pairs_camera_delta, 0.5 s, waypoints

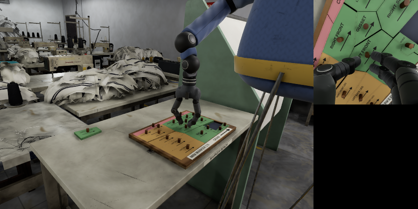R 135 78 911, -3 94 34, 97 12 -23, 19, tips 0 -22 177, 15 20 179, -15 19 178. Base. Camera 427, 5 -94 -33

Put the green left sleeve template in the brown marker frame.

position x=-97 y=-25 z=-25 rotation rx=-0.3 ry=+0.5 rz=+0.0 grip=+1 thumb thumb_x=+0 thumb_y=+0 thumb_z=+0 index index_x=+0 index_y=-1 index_z=+0 middle middle_x=+0 middle_y=+1 middle_z=+0
